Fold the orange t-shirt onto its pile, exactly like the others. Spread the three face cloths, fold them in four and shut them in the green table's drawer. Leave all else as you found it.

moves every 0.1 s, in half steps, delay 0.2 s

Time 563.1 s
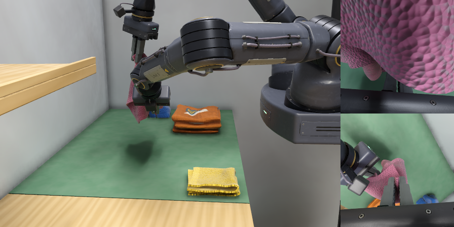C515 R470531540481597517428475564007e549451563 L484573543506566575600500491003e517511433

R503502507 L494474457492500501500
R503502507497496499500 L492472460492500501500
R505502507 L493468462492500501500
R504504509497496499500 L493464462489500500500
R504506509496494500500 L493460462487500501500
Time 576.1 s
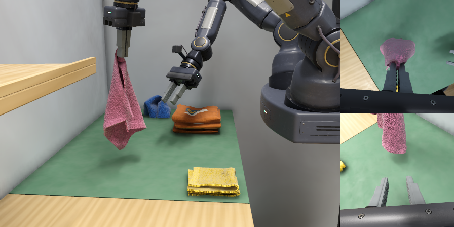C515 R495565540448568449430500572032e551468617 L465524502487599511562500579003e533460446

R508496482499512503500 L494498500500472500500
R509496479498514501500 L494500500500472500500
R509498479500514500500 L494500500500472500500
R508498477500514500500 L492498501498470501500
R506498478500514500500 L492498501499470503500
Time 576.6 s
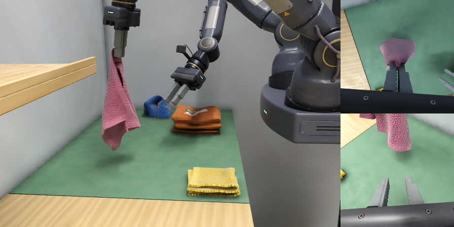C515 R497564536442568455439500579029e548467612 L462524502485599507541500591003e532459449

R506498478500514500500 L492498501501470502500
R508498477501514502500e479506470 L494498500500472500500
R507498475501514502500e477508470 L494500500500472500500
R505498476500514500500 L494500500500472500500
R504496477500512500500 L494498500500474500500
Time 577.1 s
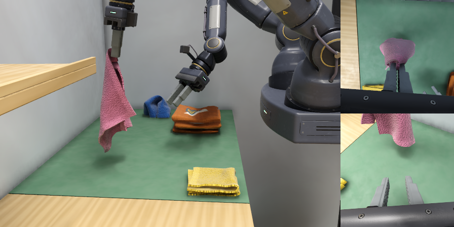C515 R498564530436568464450500587029e543466603 L460524502483599502515500599003e531459453

R506498478500512500500 L494498502500476500500
R505498481498512501500 L496500502500476500500
R505498481499510503500 L496498500501478502500e490508508
R504498483501510502500 L496498500499480503500
R505498485500508500500 L496500500500482500500
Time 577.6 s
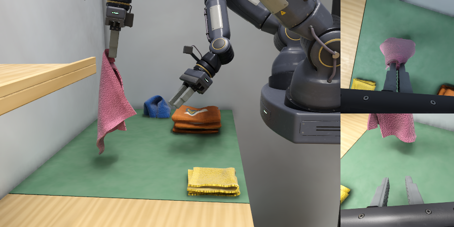C515 R499564524432567471461500592029e538467595 L457524503484599498491500600003e530459457

R506498487500508500500 L498500501500486500500
R504498490500506500500 L499498503500488500500
R503498492500504500500 L501498502500490500500
L500498500
hold
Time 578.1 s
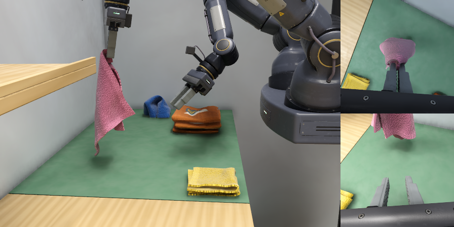C515 R500564520430567476468500595029e535468588 L456524503483599496476500597003e529460459

hold
hold
L503498501
hold
hold
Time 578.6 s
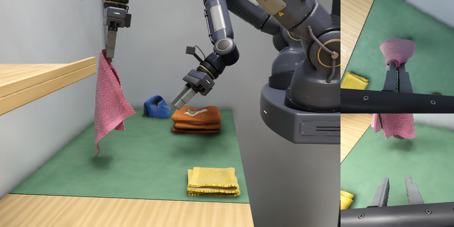C515 R500564520430567477469500595029e535468587 L456524503484599495474500597003e529460460

hold
hold
hold
hold
hold
hold
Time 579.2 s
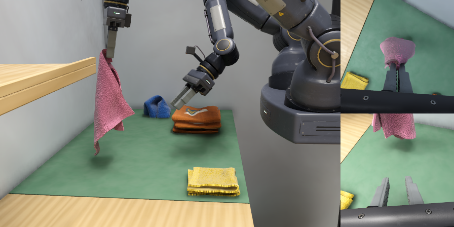C515 R500564520430567477469500595029e535468587 L456524503484599495474500597003e529460460

hold
hold
hold
hold
hold
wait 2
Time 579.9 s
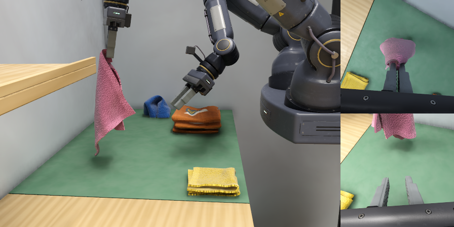C515 R500564520430567477469500595029e535468587 L456524503484599495474500597003e529460460

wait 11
R493494488500506500500
R482490473500510500500
R475486460500514500500
R470486458500516500500e488508453
R469484454501518502500e487510451
R466484453501518502500
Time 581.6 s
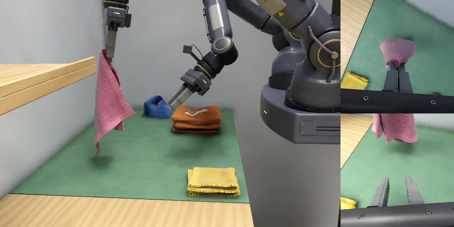C515 R496562515428567481475500597029e534468581 L456524503484599495474500597003e529460460

R469482454498518501500
R470484458498516501500
R478488468500512500500
R485490478500508500500
R493492488
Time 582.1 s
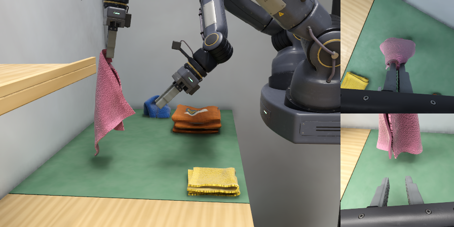C515 R487558503426567493491500600029e532470568 L456524503484599495474500597003e529460460

R498496496
hold
hold
R487500499500504500500
R471504499500506500497
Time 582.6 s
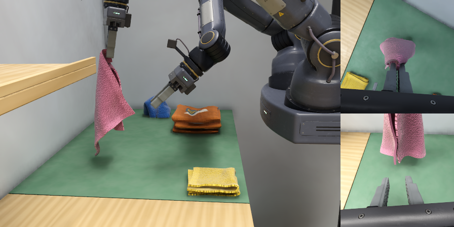C515 R485557499426567496494500600029e532471564 L456524503484599495474500597003e529460460

R462506498
R460508497501504502500
R460512497
R462518496e484530498
R468520500
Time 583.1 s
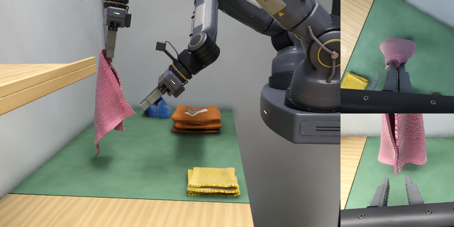C515 R476559499426567499499500600026e530474563 L456524503484599495474500597003e529460460

R473518502
R486510502
hold
hold
hold
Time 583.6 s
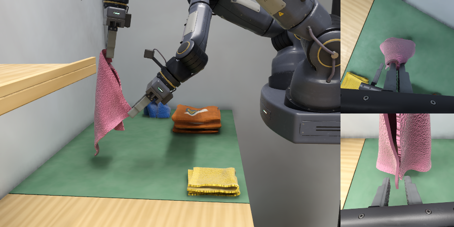C515 R469564498426567499499500600026e527480561 L456524503484599495474500597003e529460460

hold
R503498501500500500494
hold
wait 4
R503498501498500501495
hold
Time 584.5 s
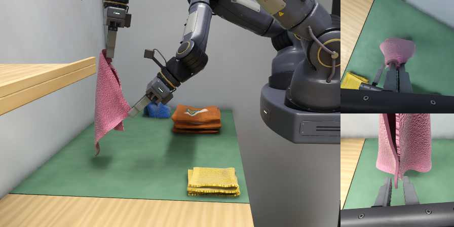C515 R469563498426567499498500600020e527480561 L456524503484599495474500597003e529460460

R501498502500500500500
hold
R502498499500500500495
hold
R503498501
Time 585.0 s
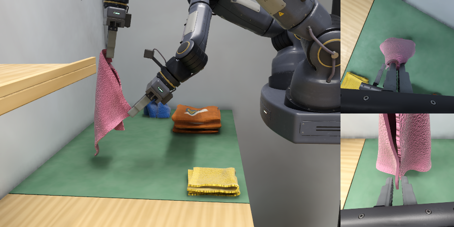C515 R469563498426567499498500600010e527480562 L456524503484599495474500597003e529460460

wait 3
R503498501500500500503
R503498501500500500503
R503498501500500500503
R503500501500500500503
R503500501500500500495
hold
hold
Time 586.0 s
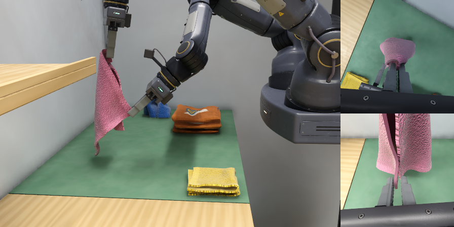C515 R469564498426567499498500600013e527480562 L456524503484599495474500597003e529460460

hold
hold
hold
R501498502500500500495
hold
hold
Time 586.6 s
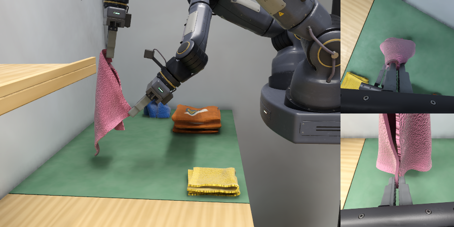C515 R469564498426567499498500600005e527480562 L456524503484599495474500597003e529460460

hold
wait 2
R509496501 L503498501500492500500
R515494500500498500500 L503500501503486501500
R522492500500496500500 L503500503503482501500
R525490503499496498500 L503500501503478501500
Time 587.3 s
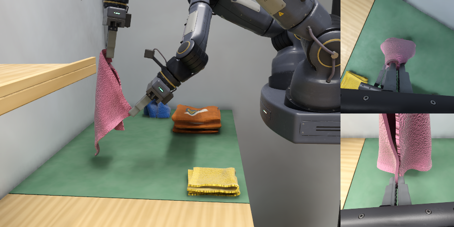C515 R469563498426567499498500600003e527479562 L456524503484599495471500596003e529460460

R527490502499496498500 L501500502503476501500
R527490502499496498500 L501502502504474500500
R529490501501496497500 L502502504504474500500
R529488501501496497500 L503502503504474500500
R530488501500496496500 L503502503504472500500
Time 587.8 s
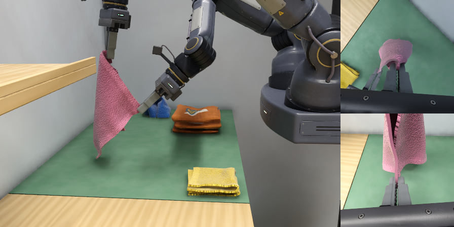C515 R476561499427568496495500600003e529476564 L455525503485599495451497587003e529460461

R529488503500496496500 L503502501504472500500
R528488504501496497500 L501502502505474502500
R528490504501496497500 L502504504505476502500
R527486502500494496500 L502504504504476500500
R525484503500494494500e506490519 L502504504504476500500
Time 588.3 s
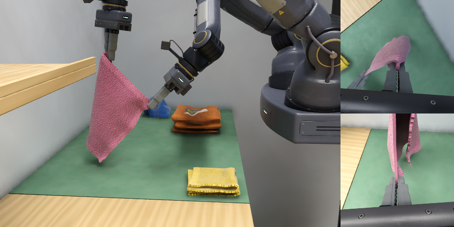C515 R483558499429570494491500600003e531472566 L455526503485599496432493573003e529459462

R525484503500496494500 L502504504505476502500
R525484503500496494500 L503504503508478503500
R527482502501494493500 L503504503508478503500e497504493
R525482503501494493500 L502506504507478501500
R525480503501494491500 L502508504507476501500
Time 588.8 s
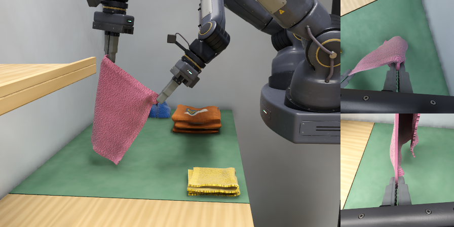C515 R489555500433574491487500599003e533468569 L455528504484599498418488556003e529459462

R524478505501496491500 L502508504508476503500
R524478505503496490500 L502506506508476503500
R524478505503494490500 L502506504507476501500
R524478505502494488500 L502508506505476502500
R525476507502494488500 L504510505505476502500
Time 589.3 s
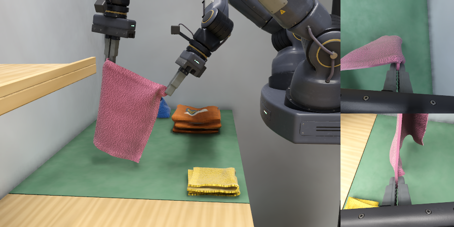C515 R495549500440579489482500598003e537463573 L455530505483599501408484536003e529459461

R525470507503494486500 L504508505505474502500
R525466509504494483500 L502510506503472503500
R525464509504494483500 L503512507503472503500
R523466510504494483500 L502512506503474503500
R518472508503494486500 L502510504502478504500
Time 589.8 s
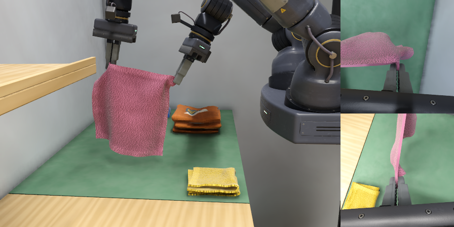C515 R502542502452587489477500597003e541459579 L455533507481598501403481512003e530458463

R515480505503496490500 L502508504501484502500
R509488505502498495500 L503502503501492502500
hold
L502498499
hold
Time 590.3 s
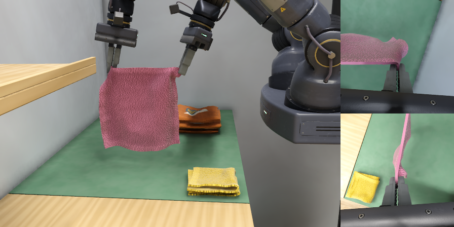C515 R505537504460591489474500597003e543457583 L455535507479598499402479498003e530458465

hold
hold
hold
hold
hold
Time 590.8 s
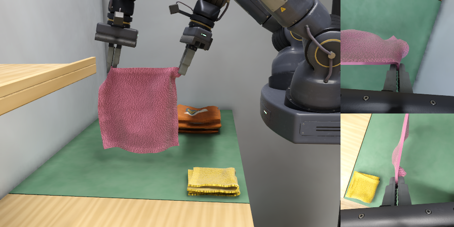C515 R505537504460591489474500597003e543457583 L455536507479598499402479498003e530458465

hold
hold
hold
hold
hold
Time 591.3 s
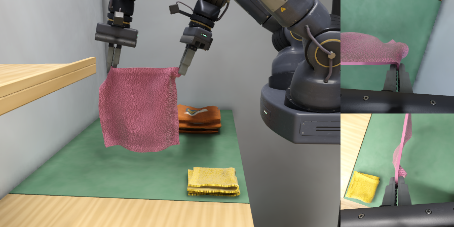C515 R505537504460591489474500597003e543457583 L455536507479598499402479498003e530458465

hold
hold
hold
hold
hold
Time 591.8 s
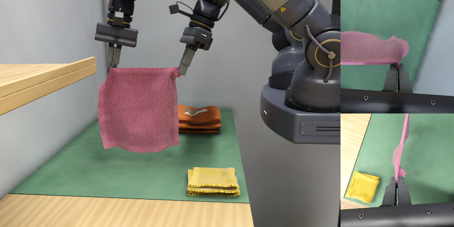C515 R505537504460591489474500597003e543457583 L455536507479598499402479498003e530458465

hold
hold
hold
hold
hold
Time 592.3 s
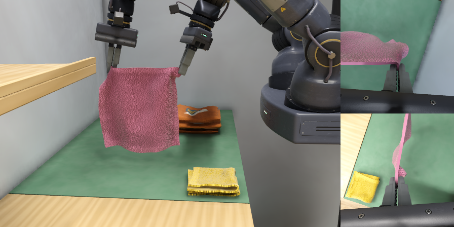C515 R505537504460591489474500597003e543457583 L455536507479598499402479498003e530458465

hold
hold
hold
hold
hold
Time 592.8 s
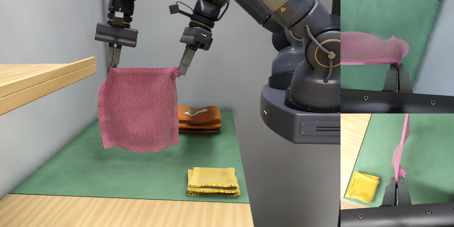C515 R505537504460591489474500597003e543457583 L455536507479598499402479498003e530458465

R502502495 L501502497
R503506490 L501508493
R501510487 L501512487
R500514485 L500514485
R500516483500498500500 L500514485
